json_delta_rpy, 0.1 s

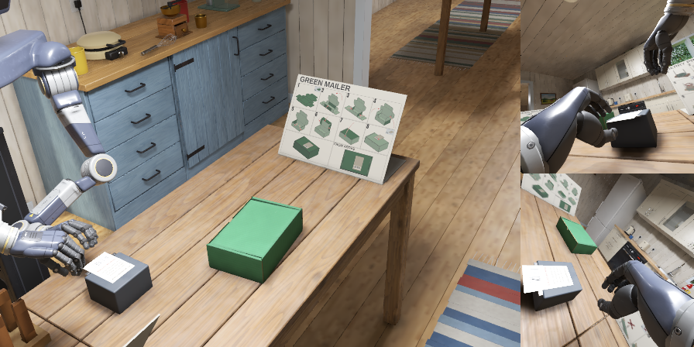R 495 -318 184, 29 18 -94, 80 50 34, 21, tips 15 29 124, 21 64 126, 4 65 125, -13 65 121, -28 67 109. L 383 -164 86, 89 -19 -41, -44 -26 -86, 31, tips 14 -24 125, 21 -70 125, 4 -70 125, -12 -71 122, -28 -73 109. Base. Camera 1289 -1018 959, -35 79 -50, 93 38 -6

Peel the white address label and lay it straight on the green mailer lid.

{"right": {"grip": 0.22}, "left": {"position": {"x": 8.2, "y": -1.6, "z": -1.5}}}
